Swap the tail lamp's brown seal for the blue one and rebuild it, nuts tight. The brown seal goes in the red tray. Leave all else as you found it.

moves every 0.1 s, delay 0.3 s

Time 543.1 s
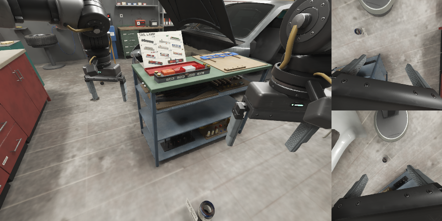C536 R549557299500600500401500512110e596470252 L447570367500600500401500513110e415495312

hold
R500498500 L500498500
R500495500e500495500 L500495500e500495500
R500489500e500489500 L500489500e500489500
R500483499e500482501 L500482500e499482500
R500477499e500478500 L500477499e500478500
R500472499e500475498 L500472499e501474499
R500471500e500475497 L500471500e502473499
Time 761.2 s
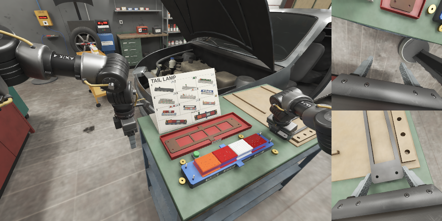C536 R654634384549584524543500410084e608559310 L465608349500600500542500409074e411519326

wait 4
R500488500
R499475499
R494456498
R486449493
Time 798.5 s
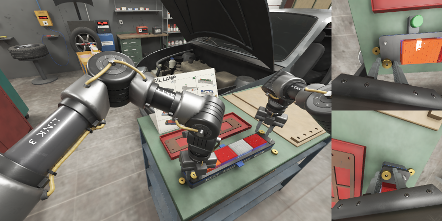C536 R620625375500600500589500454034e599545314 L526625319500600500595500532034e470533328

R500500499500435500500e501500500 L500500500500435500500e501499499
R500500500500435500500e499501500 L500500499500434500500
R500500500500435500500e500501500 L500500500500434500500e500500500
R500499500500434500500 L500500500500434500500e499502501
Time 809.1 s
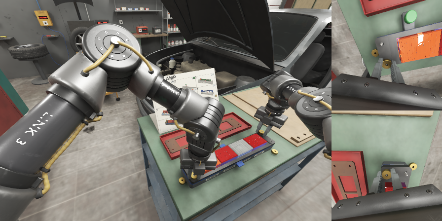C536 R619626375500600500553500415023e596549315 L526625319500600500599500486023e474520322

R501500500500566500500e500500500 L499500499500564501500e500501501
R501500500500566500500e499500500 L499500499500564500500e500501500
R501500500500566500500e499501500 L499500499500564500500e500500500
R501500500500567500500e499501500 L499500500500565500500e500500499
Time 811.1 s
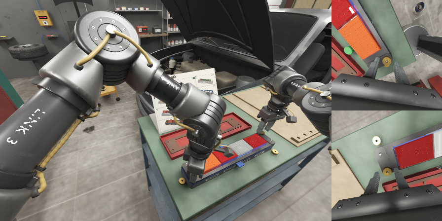C536 R620620374500600500406500466041e597546314 L526621319500600500470500404040e474516319

R506500487500433500500e522492487 L494500502500436500500
R506500486500432500500e520493488 L495500501500436500500
R506500485500432500500e519493488 L494500500500436500500
R506499485500433500500e519494487 L494500500500437500500
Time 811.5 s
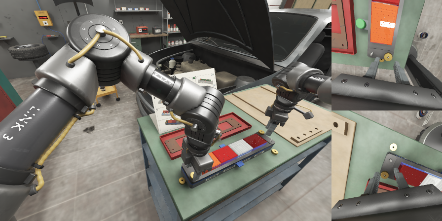C536 R622618370500600500457500410041e606537309 L524618320500600500542500409040e470517322

R506499486500434500500e517494488 L494500500500437500500
R507500486500434500500e517494487 L494500501500436500500
R507500486500434500500e516494487 L495500501500436500500
R507500486500433500500e516496487 L495500501500436500500
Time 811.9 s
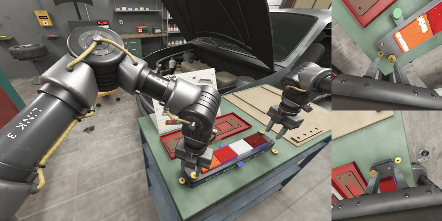C536 R624617364500600500542500409041e614534304 L522618320500600500595500470040e466521325

R506500486500432500500e515497488 L494500500500436500500e494503503
R506506487500436500500e515502489 L494500500500436500500e495500502
R505517488500443500500e515510491 L494500501500436500500e495501502
R504525490500458500500e513517495 L495500501500436500500e496499501
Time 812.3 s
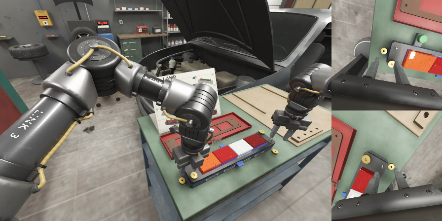C536 R627618359500600500596500473041e620532299 L520618320500600500587500550040e463526328

R502525495500477500500e508517498 L494500501500436500500e495499501
R501517499500492500500 L495506501500440500500e496506503
L495518500499447500500e497520507
L496525500499462500500
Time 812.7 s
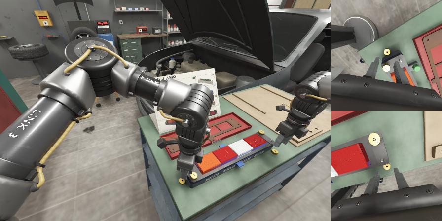C536 R629624355500600500592500539041e626535296 L518618321500600500522500598040e461527329

L498524500500480500500
R500500500 L499516500
hold
L500502499500500500500
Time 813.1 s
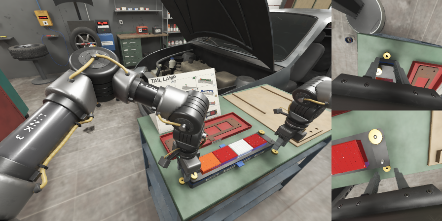C536 R629627355500600500591500542041e626538296 L516624321500600500461500592040e460531331

hold
hold
hold
R500507499 L500507500
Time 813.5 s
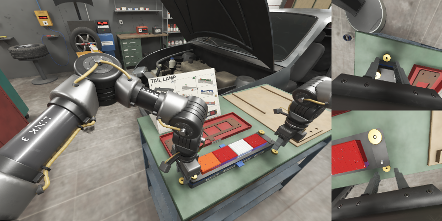C536 R629627355500600500591500541041e626538296 L516627321500600500459500591040e461535331

R500515499 L500515500
R500522499 L500522500
R499523500e502521503 L501522501
R499519500 L501519501
R500514500 L500514500
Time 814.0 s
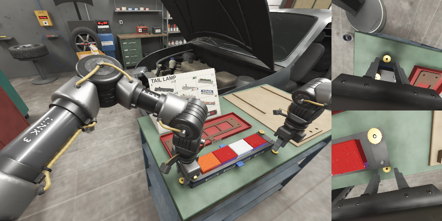C536 R629629355500600500591500541041e627539296 L516630321500600500459500591040e461537332

R500507500 L499508500
hold
hold
hold
